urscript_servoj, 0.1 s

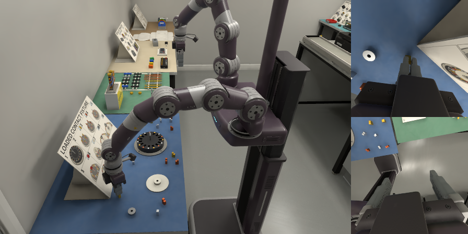R joints 50 7 10 113 0 50 -50, 274 -439 322, -1 0 -100, 0 -100 0, 94. L joints 8 69 12 57 0 41 23, 576 262 41, 1 0 -100, 52 -86 0, 7. Torso joints 835. Base. Camera 374 963 877, -4 -83 -56, -100 5 0
servoj([0.8686, 0.1300, 0.1767, 1.9753, -0.0013, 0.8660, -0.8684]) # right
rq_move(0) # right
servoj([0.1416, 1.2101, 0.2052, 0.9965, -0.0016, 0.7196, 0.4032]) # left
rq_move(236) # left
set_torso([0.835])
set_base([0.000, 0.000, 0.0000])

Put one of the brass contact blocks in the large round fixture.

servoj([0.8705, 0.1308, 0.1769, 1.9747, -0.0007, 0.8657, -0.8707]) # right
servoj([0.0821, 1.1031, 0.2391, 1.0918, -0.0051, 0.6989, 0.6049]) # left
rq_move(254) # left
set_base([0.000, 0.000, 0.0001])
